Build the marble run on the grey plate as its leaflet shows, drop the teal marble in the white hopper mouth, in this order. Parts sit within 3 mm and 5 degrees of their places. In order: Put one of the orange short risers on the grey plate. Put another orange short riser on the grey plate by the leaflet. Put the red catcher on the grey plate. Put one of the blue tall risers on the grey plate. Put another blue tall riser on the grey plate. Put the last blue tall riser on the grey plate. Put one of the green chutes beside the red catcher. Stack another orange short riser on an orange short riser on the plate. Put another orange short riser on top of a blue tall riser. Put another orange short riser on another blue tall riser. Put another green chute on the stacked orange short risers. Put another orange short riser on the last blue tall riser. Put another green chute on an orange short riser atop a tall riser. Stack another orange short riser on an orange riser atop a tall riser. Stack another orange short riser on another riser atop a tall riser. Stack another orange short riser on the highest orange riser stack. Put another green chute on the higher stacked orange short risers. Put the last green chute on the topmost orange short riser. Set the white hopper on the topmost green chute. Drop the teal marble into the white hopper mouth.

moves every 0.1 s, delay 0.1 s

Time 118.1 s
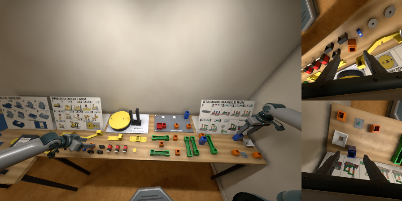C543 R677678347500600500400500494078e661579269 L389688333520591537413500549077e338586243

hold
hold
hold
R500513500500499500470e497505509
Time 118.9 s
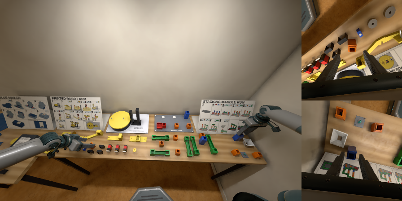C543 R677685348500600500400500494048e659582272 L389688333520591537413500549077e338585243

R500525499
R499516499
R500510499
R500504499500500500500
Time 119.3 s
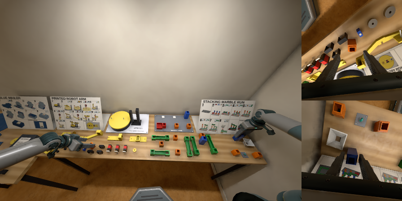C543 R677693348500600500400500494048e657587274 L389688333520591537413500549077e338585243

hold
hold
R499499499500500500460
R499499499500500500460
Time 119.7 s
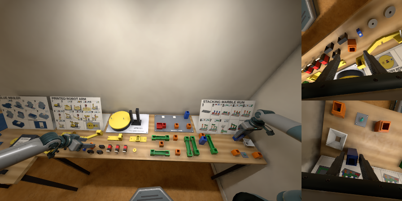C543 R677694348500600500400500494048e656588274 L389688333520591537413500549077e338585243

R499499499500500500460
R500499499500500500490
R500499499500500500490
R500499499500500500490
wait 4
R499487499
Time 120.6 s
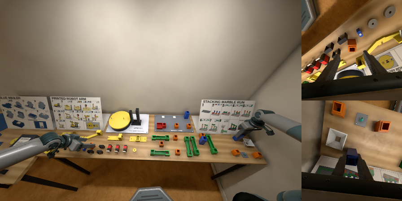C543 R677694348500600500400500494031e656588275 L389688333520591537413500549077e338585243

R498473499
R493453500
R483442501
R463445504500501500500
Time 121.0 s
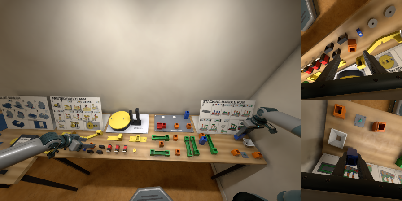C543 R676686348500600500400500494031e658584273 L388688333520591537413500549077e338585242

R444457506
R427474509
R419487510500501501500
R416495511500502501500e492509517
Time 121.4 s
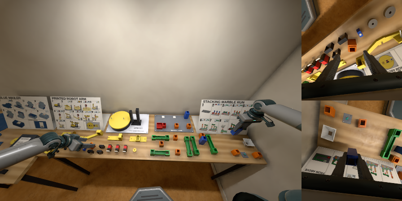C543 R660673351501600500400501494031e661577270 L389688333520591537413500549077e338585243

R415498510
R414498510500502501500
R414499510
R414499511500502501500
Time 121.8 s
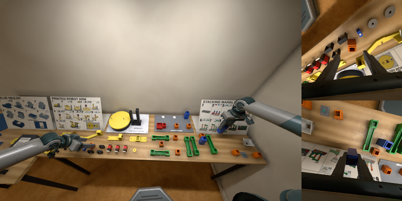C543 R634673354501600500400501496031e658581274 L389688333520591537413500549077e338586243

R415499512
R415499514500502500500
R416500517500502500500
R419501524e459527549
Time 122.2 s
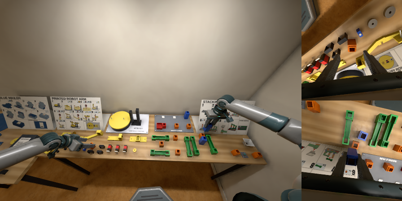C543 R608673358500600500400500498031e652589284 L389688333520591537413500549077e339586243

R422502531
R427503541500502501500
R433505550
R441506558
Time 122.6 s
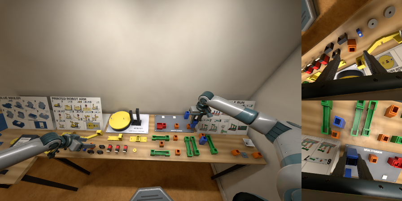C543 R584674368500600499400500500031e639597299 L389688333520591537413500549077e339586243

R447507565501501500500
R453509568501502499500
R458511567
R466514557
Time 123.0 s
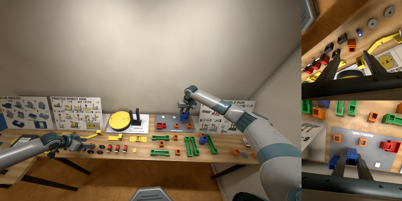C543 R568677388500600499400500502031e619602316 L389688332520591537413500549077e339586242

R475516543502501500500
R486513526
R495508513
hold
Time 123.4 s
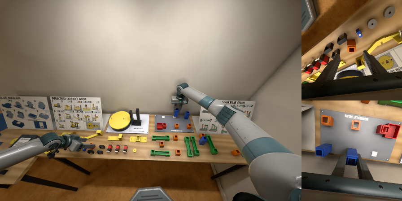C543 R560681401500600499400500503031e601603326 L389688332520591537413500549077e339585242

hold
hold
hold
hold
hold
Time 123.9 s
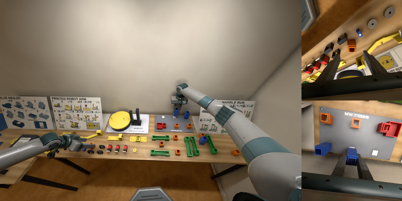C543 R560682402500600500400500503031e599603327 L389688332520591537413500549077e339585242

hold
R502499499
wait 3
R501506499
R501514499
